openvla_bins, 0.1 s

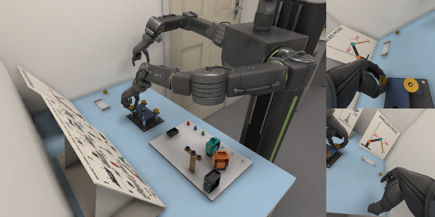R -117 -239 1054, 4 82 58, -96 20 -22, 42, tips 13 2 105, 12 76 106, 5 37 62, -8 34 56, -18 33 50. L -141 -10 902, 3 82 57, 98 8 -18, 15, tips 12 -27 104, 21 -54 105, 5 -55 105, -8 -33 49, -18 -33 45. Base. Camera 557, -4 -82 -57

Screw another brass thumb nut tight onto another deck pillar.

128 128 128 128 128 128 134 128 128 128 128 128 128 128 128 128 128 128 128 128 128 128 128 128 128 130 139 136 0 128 128 128 128 128 128 128 128 128 128 128 128 128 128 128 128 128 128
